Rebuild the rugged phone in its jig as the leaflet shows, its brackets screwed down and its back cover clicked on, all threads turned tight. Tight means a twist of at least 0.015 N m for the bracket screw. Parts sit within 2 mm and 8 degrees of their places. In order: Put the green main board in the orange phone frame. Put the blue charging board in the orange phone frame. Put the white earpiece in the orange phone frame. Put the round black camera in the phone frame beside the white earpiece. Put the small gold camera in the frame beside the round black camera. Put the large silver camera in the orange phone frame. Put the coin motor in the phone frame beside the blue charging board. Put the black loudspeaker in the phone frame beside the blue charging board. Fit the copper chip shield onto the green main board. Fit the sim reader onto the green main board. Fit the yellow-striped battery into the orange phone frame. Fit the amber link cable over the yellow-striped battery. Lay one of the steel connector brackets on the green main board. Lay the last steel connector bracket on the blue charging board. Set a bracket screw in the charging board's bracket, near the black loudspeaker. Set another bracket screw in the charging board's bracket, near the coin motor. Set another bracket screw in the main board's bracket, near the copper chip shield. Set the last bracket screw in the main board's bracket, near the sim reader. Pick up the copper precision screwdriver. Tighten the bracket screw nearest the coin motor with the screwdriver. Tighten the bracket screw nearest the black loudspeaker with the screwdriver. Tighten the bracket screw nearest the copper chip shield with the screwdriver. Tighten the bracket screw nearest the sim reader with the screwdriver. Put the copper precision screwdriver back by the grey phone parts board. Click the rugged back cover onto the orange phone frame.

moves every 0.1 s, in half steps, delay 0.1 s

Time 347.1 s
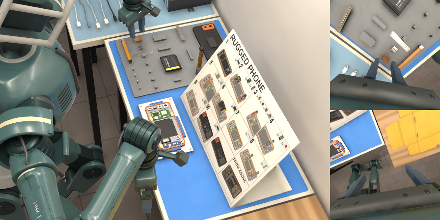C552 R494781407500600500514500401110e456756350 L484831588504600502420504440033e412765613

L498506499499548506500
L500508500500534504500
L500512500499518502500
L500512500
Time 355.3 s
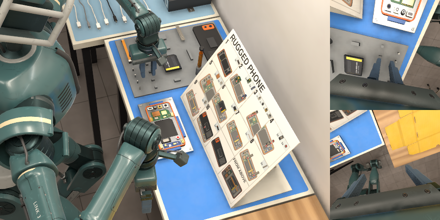C552 R494781407500600500514500401110e456756350 L493832547501600500405501470024e444773605

L475500611
L478502601
L481502590
L486502572
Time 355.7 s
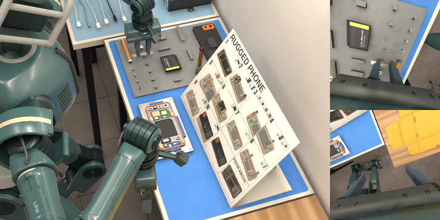C552 R494781407500600500514500401110e456756350 L489832567501600500405501470024e430770610

L489504556
L492506538
L496508520
L499506506
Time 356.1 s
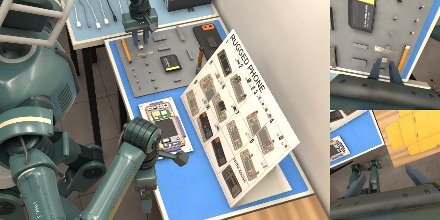C552 R494781407500600500514500401110e456756350 L487832578501600500405501470024e421768612

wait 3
L500500500
hold
hold
L500508500
L500516500
